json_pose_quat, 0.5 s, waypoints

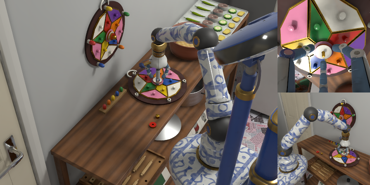R 531 -196 886, 1 -1 -100, 64 -77 1, 49, tips 0 -33 146, 28 16 146, -29 15 146. Base. Camera -392 997 2179, 48 -55 -68, -75 -66 0
{"arm": {"position": [0.531, -0.196, 0.886], "rotation": [0.005, 0.940, 0.342, 0.002], "gripper": 0.049, "thumb": [0.000, -0.033, 0.146], "index": [0.028, 0.016, 0.146], "middle": [-0.029, 0.015, 0.146]}, "base": [0.000, 0.000, 0.000]}

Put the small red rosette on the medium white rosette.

{"arm": {"position": [0.530, -0.195, 0.896], "gripper": 0.055, "thumb": [0.000, -0.035, 0.146], "index": [0.029, 0.017, 0.147], "middle": [-0.029, 0.017, 0.147]}}
